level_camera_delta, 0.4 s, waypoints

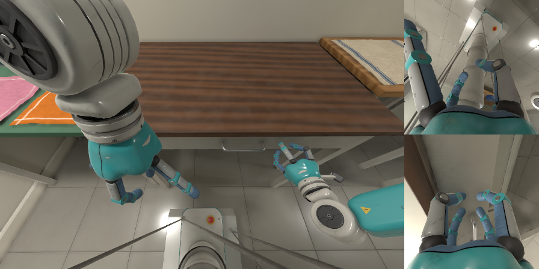R 276 398 209, 1 34 94, -72 65 -23, 30, tips 0 -22 123, 22 0 123, 0 21 123, -26 0 125. L -104 247 66, -5 97 -23, 25 24 94, 24, tips 0 19 123, 96 0 108, 0 -19 123, -95 0 110. Base. Head -1 56. Camera 1158, 0 83 56, 100 0 0

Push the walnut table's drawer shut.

R506462444473500500529t500486500i515500500m500515500r489500498 L500500500500500500499t500501500i500500500m500499500r498500498 B500500500
